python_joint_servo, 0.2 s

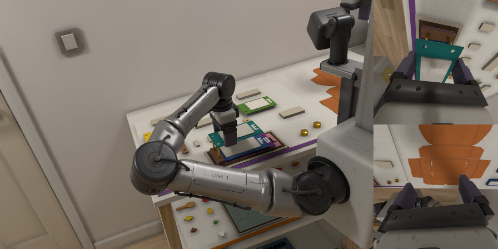R joints 164 49 -133 89 -48 111 -150, 402 -372 273, 0 0 -100, 0 -100 0, 94. L joints 135 59 -104 127 123 -96 -34, 348 253 94, 0 0 -100, 98 -21 0, 79. Torso joints 87. Base. Camera -381 684 684, 78 -33 -53, -48 -86 -16
right.servo_j([2.861, 0.854, -2.320, 1.558, -0.838, 1.929, -2.615])
right.gripper.move(0.094)
left.servo_j([2.349, 1.031, -1.809, 2.223, 2.145, -1.682, -0.601])
left.gripper.move(0.079)
torso.move(0.087)
base.move(0.000, 0.000, 0.000)

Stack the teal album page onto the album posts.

left.servo_j([2.343, 1.037, -1.811, 2.227, 2.138, -1.682, -0.603])
left.gripper.move(0.071)
